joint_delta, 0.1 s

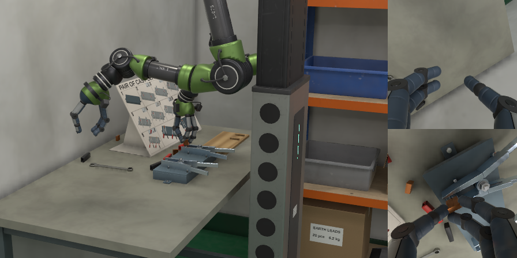R joints -22 -30 106 -19 -51 -126, 280 -140 882, -11 18 -98, -93 33 17, 4, tips 0 -13 145, 12 17 146, -12 -1 143. L joints 2 -23 121 -38 -60 -119, 411 295 1021, 25 6 -97, 60 78 20, 34, tips 0 26 146, 12 -25 147, -12 -25 147. Torso joints 831. Base. Camera -620 1828 1549, 39 -88 -28, -92 -40 0

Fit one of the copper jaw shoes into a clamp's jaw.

R504501498502502498496t500508497i500486494m500500500 L500500500500500500501t500500500i500500500m500499500 B500500500
